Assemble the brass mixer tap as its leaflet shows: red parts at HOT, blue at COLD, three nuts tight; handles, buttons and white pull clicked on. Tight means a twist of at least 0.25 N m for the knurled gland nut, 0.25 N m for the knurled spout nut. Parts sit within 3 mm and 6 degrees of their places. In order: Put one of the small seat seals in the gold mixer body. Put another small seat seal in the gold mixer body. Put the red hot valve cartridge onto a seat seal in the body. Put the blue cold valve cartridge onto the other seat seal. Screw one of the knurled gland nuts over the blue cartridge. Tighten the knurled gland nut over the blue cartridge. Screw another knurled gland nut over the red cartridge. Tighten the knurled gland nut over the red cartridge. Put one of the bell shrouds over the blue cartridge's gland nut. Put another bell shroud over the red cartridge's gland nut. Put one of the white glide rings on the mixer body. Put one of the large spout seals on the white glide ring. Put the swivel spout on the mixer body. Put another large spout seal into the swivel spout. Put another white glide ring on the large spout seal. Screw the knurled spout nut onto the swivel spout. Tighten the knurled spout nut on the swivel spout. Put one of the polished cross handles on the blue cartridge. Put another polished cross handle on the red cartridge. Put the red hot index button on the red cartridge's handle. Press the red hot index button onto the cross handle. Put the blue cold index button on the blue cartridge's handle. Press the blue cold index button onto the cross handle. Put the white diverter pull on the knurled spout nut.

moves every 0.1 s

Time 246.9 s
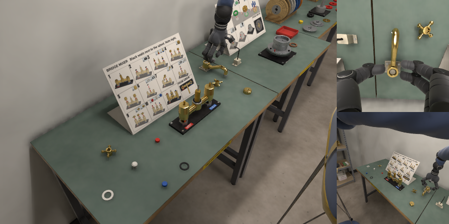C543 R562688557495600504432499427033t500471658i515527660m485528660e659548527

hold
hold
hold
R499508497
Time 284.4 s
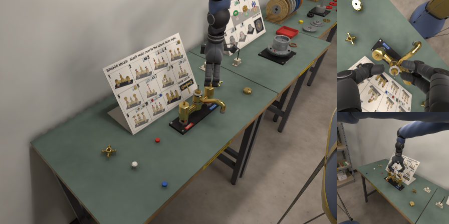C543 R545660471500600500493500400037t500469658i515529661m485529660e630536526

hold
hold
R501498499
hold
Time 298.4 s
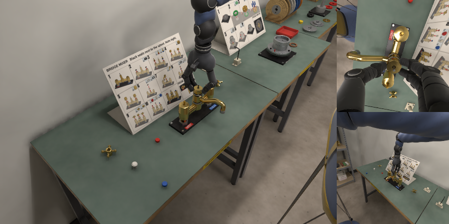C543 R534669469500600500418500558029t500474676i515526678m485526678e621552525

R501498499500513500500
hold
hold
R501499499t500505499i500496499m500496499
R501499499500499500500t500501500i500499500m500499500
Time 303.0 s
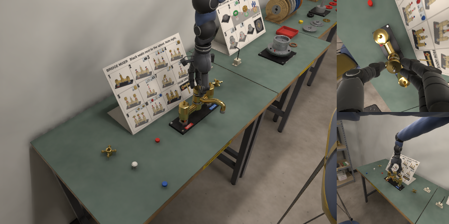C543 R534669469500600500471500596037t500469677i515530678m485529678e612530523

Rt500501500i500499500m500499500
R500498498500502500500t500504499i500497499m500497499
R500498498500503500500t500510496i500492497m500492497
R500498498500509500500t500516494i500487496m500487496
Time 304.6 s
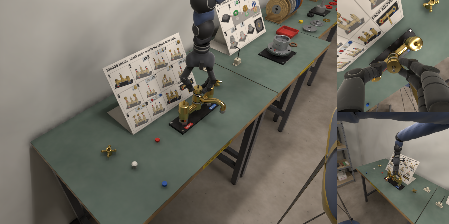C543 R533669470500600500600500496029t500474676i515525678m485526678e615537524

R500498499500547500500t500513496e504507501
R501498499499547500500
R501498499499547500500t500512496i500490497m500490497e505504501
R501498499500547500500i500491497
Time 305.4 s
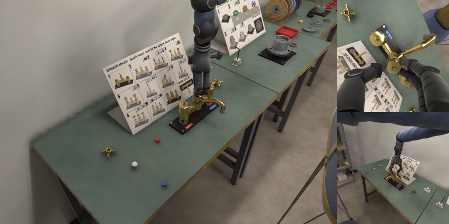C543 R534669470500600500510500400029t500474676i515525678m485526678e617543525

R501498499500547500500
R501498499500547500500
R501498499500547500500e502498501
R501498499500547500500t500512496i500490497m500490497
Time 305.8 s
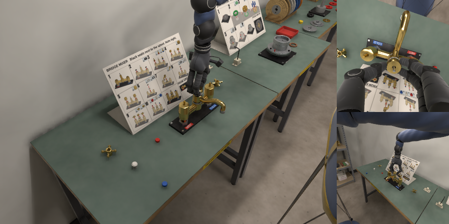C543 R534669470500600500442500419029t500474676i515526678m485526678e618545525

R501498498500547500500m500489497
R501498498500547500500t500513496i500489497
R501498498500547500500e504503501
R501498498500547500500
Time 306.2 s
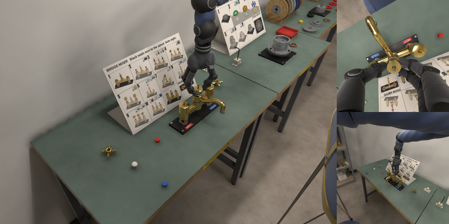C543 R534669470500600500403500477029t500474676i515526678m485526678e619547525

R501498498500546500500
R501498499500542500500e505503501
R501498499500535500500t500512496i500490497m500490497
R501499499500522500500
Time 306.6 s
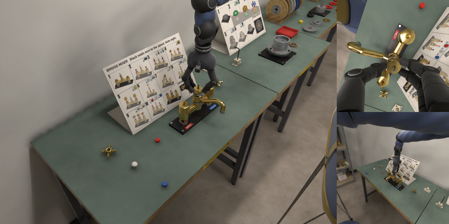C543 R534669469500600500408500538029t500474676i515526678m485525678e620548525

hold
hold
Rt500509497i500492498m500493498
R501498499500498500500t500504499i500497499m500497499
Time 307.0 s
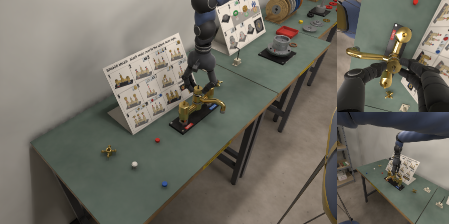C543 R534669469500600500411500545029t500474676i515526678m485525678e620549525

R501498499500494500500t500499500i500501500m500501500
R501498500500488500500t500498500i500502500m500502500
R501499500501476500500t500497500i500503500m500503500e500498500
R501499499501464500500t500497500i500503500m500504500
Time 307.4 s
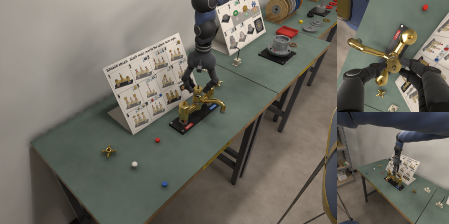C543 R535670470500600500402500519035t500471676i515529678m485528678e620548525

R500498499500457500500t500497500e500495500
R500498499500454500500i500502500
R500498499500452500500i500501500
R500499499500452500500t500499500m500501500e501496500
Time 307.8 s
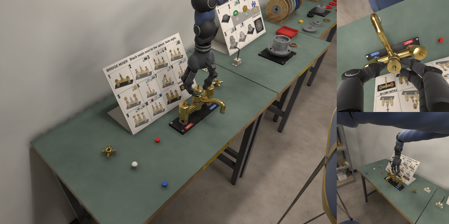C543 R534669470500600500409500459040t500468676i515531678m485530678e619546525

R499499499501453500500t500499500
R499498499501453501500e499496501
R500499499500453500500
R500499499500452500500e501495501
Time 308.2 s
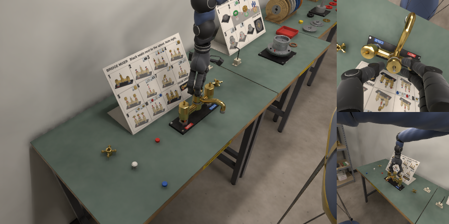C543 R534670470500600500467500406041t500468676i515531678m485531678e618544525

R499498498500452500500
R499498498501453501500
R500499498501453501500e500495500
R500498499500453500500
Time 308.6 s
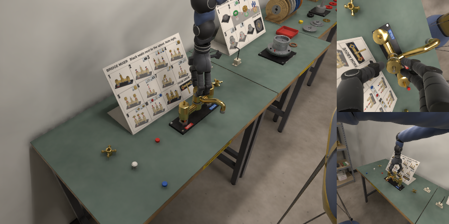C543 R534669470500600500538500408041t500468676i515531678m485531678e617541525

R499498498500453500500
R499498497501453500500e498494500
R500498497501453500500
R500498497500452500500
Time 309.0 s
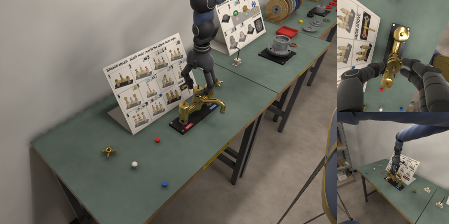C543 R533669470500600500590500456041t500468676i515531678m485531678e615539524

R500499497500452500500e499494500
R501499498500453501500
R501498498500453501500
R502499497500453500500e498495499
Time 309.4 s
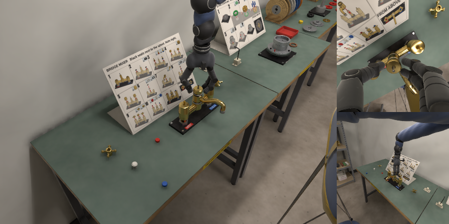C543 R533669470500600500596500527041t500468676i515531678m485531678e615537524

R501498497501453500500
R500498498501452500500
R501498498500452500500e501496500
R502499498500453500500
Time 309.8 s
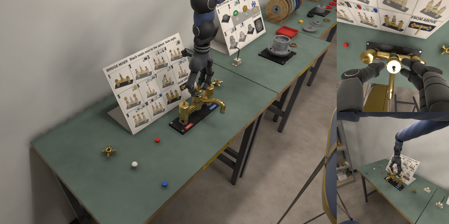C543 R534669469500600500554500584041t500468676i515531678m485531678e613534523

R502499498500453501500e500494499
R501498498500453501500
R501498499500456500500
R501499499500460500500
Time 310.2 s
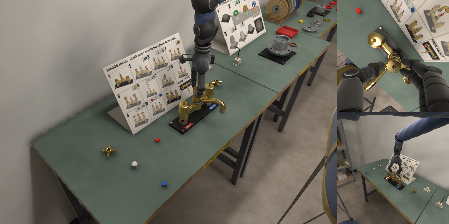C543 R534669469500600500488500599041t500468676i515531678m485531678e612531523

R500498499500472500500
hold
R501498498501498500500
R501499498
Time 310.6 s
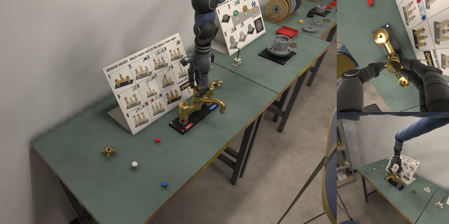C543 R534669469500600500471500596041t500468676i515531678m485531678e612530523

Ri500499500
Rt500504500i500495500m500495500
hold
Rt500504500i500495500
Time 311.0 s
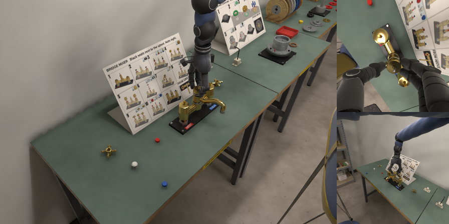C543 R534669469500600500471500596035t500471676i515528679m485528678e612530523

R500498499500501500500t500504500i500500499m500499500
R500498498500502500500t500504499i500495499m500497499
R500499498500504500500t500511496i500490497m500491497e502498501
R500499498500512500500t500518493i500484495m500485495
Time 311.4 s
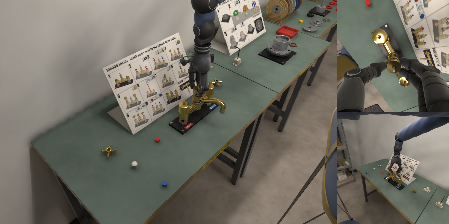C543 R534669469500600500474500597031t500473676i515527678m485527678e612530523

R500498498500523500500i500484495
R500498499500534500500t500517494i500484495m500485496
R500498499500541500500m500486496e505506502
R500498498500545500500
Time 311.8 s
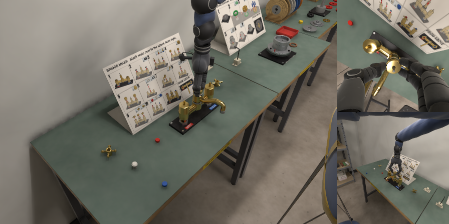C543 R534670469500600500529500596029t500474676i515526678m485525677e612532523

R500498498500547500500i500486496m500488496
R500498498500547500500t500516495e504508501
R500498499500547500500i500487496m500488497
R500498499500547500500t500515495e505506502
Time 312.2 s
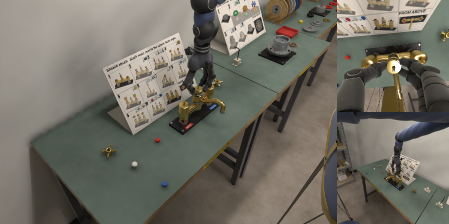C543 R533670469500600500585500552029t500474676i515526678m485525677e613535524

R500498499500547500500m500489497
R500498499500547500500t500514495i500488497
R500498499500547500500m500490497e504507501
R500498499500547500500
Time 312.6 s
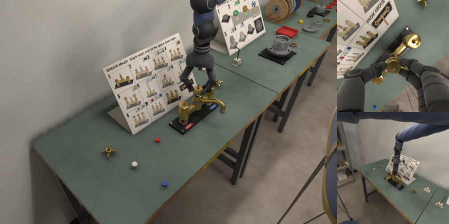C543 R533670470500600500599500484029t500474676i515526678m485525678e614538524

R500498500500547500500t500513496i500489497e504505501
R500498500500547500500
R501498499500547500500t500512496m500491497
R501499500500547500500
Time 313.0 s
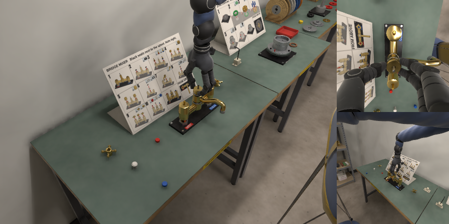C543 R533670470500600500563500423029t500473676i515526678m485525678e616540524

R501498500500547500500i500490497
R501498499500547500500
R501499499500547500500
R501498500500547500500
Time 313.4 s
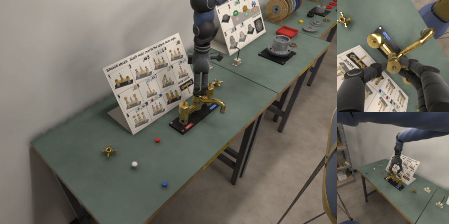C543 R534670470500600500497500400029t500474676i515526678m485525678e618544525

R501498499500546500500e502498501
R501498499500547500500
R501498499500547500500e504502501
R502498499500547500500
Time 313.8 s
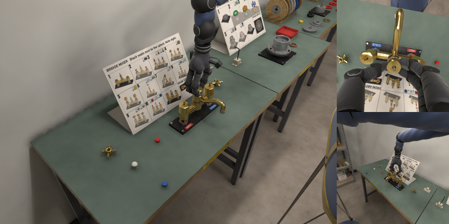C543 R534670470500600500439500421029t500474676i515526678m485525678e619545525

R501498499500547500500
R501499499500547500500
R501498498500547500500
R501498498500547500500e501501500
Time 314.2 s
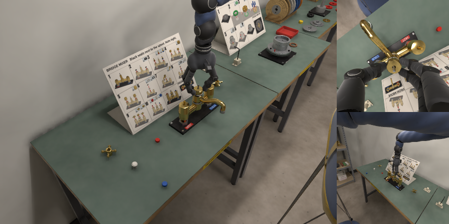C543 R534670470500600500401500489029t500474676i515526678m485525677e620548525

R501499498500546500500
R501498498500540500500
R501498499500532500500e502502500
R501498499500519500500
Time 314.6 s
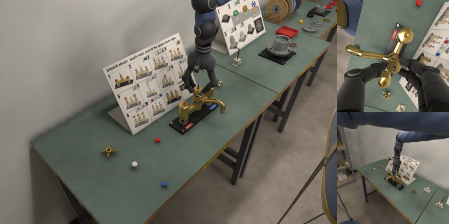C543 R534670469500600500410500543029t500474676i515526678m485525677e620549525

hold
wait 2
Rt500506498i500494498m500495499
R501498500500498500500t500501500i500499500m500499500
R501498500500494500500t500499500i500502500m500502500
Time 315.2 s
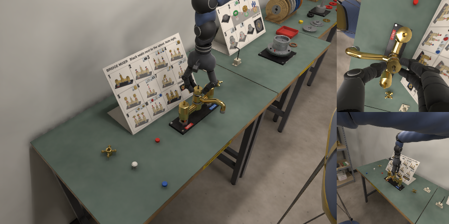C543 R534670469500600500411500545030t500473676i515526678m485525678e620548525

R501499499500488499500t500498500i500503500m500503500
R501499499501476500500t500497500i500504500m500504500
R500499499501464500500
R500498499500457500500e500495500
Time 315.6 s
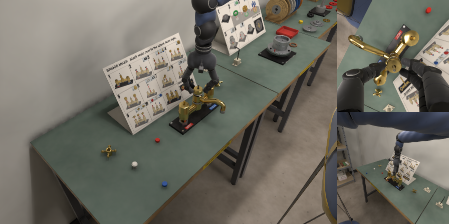C543 R535670470500600500401500511038t500470676i515531679m485529678e620548525

R500498499500454500500t500499500m500501500
R500498499500453500500t500498500m500501500
R500499499500452500500m500502500e500496500
R500499499501452500500
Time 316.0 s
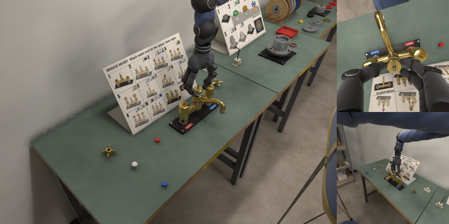C543 R534670470500600500418500443040t500468676i515531679m485530678e619546525

R499498499501453501500
R500498499500453500500e500496500
R500499499500452500500
R499498498501453500500e498496500
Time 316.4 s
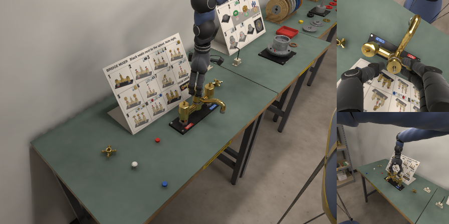C543 R534670470500600500476500403041t500467676i515531679m485532678e618544525

R499498498501453500500e498495500
R499498498500453500500
R499499498500453500500e499495500
R499498498500452501500
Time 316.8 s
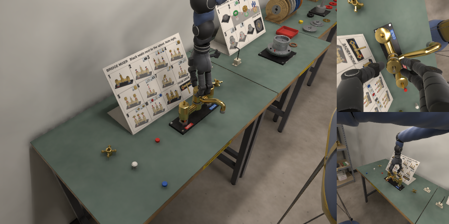C543 R533670470500600500546500411041t500467676i515531679m485532678e616541525

R500499498500452501500
R501499497501453500500e499496500
R500498497501453500500
R500498497500452500500e497492499
